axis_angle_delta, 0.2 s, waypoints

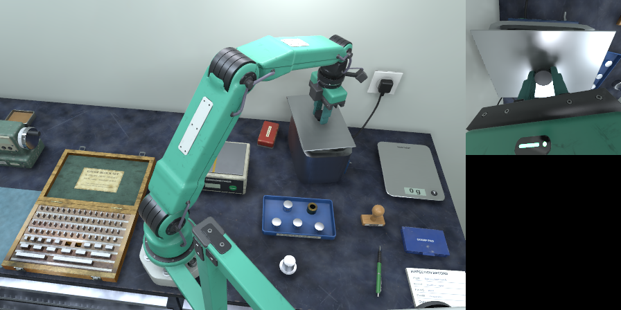R 527 18 1089, 0 0 -100, -31 -95 0, 30. Camera -142 -418 1805, 40 51 -76, 78 -62 0

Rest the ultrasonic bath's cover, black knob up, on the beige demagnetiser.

position: -4.8 2.1 1.1; rotation: 0.00 0.00 1.00 11.0; gripper: 0.0
